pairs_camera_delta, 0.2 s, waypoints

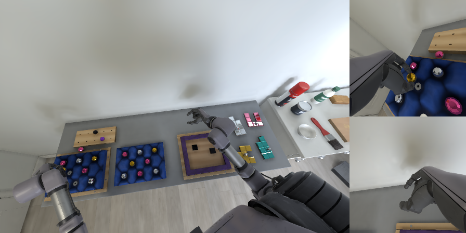R 87 13 723, -74 30 60, 11 -83 54, 22, tips 15 21 125, 23 72 126, 5 43 74, -11 40 66, -27 38 59. L -617 296 653, -1 45 89, 86 46 -22, 11, tips 15 -29 124, 22 -66 126, 5 -44 64, -12 -41 57, -27 -39 52. Base. Camera 802, 0 -45 -89

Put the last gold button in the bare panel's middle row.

R: position x=-1 y=+0 z=+0 rotation rx=-0.4 ry=-0.1 rz=+0.2 grip=-1 thumb thumb_x=+0 thumb_y=+0 thumb_z=+0 index index_x=+0 index_y=+0 index_z=+0 middle middle_x=+0 middle_y=+0 middle_z=-1 ring ring_x=+0 ring_y=+0 ring_z=-1 little little_x=+0 little_y=+0 little_z=+0 | L: position x=-2 y=+3 z=-1 rotation rx=+0.1 ry=+0.0 rz=+0.0 grip=-11 thumb thumb_x=+1 thumb_y=-6 thumb_z=-1 index index_x=-1 index_y=+7 index_z=-2 middle middle_x=+0 middle_y=+0 middle_z=+1 ring ring_x=+0 ring_y=+0 ring_z=+1 little little_x=+0 little_y=+1 little_z=+1 | base forward=+0 left=-1 turn_left=+0.0
